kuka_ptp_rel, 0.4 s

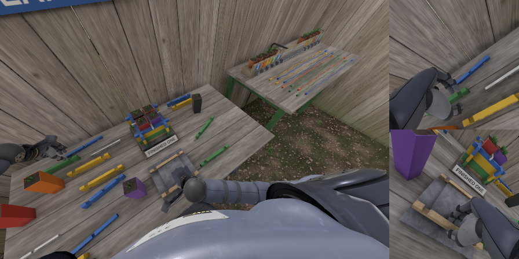R joints 7 22 -70 124 -13 -84 53, 282 6 51, -5 -2 -100, 94 35 -5, 9, tips 15 34 124, 24 59 125, 6 58 125, -10 43 56, -22 41 51. L joints 43 75 -63 88 54 -44 47, 531 521 128, -4 -3 -100, -93 -36 5, 28, tips 15 -26 124, 23 -68 125, 6 -68 125, -10 -40 66, -22 -39 60. Torso joints 799. Base. Camera 120 -18 700, 56 -15 -82, -26 -97 0

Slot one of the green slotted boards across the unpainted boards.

R: PTP_REL {A1 0.04, A2 -0.03, A3 0.03, A4 -0.04, A5 0.06, A6 -0.01, A7 -0.02}
R: GRIP(0.0)
L: PTP_REL {A1 -1.26, A2 -0.51, A3 1.28, A4 -18.62, A5 18.92, A6 9.55, A7 -25.58}
L: GRIP(27.9)
